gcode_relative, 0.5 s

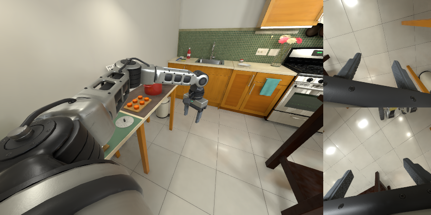R 281 -320 433, 0 0 -100, 0 100 0, 110. L 520 295 140, 0 0 -100, 10 100 0, 68. Base. Head 48 34. Camera 98 66 504, 55 62 -56, 74 -67 0

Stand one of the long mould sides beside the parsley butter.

T1 G91 G1 X0.6 Y0.3 Z0.2
T2 G91 G1 X0.2 Y1.0 Z0.3 A0.0 B-0.1 C0.2 S68.1
M100 (base) 84.6 9.2 12.4
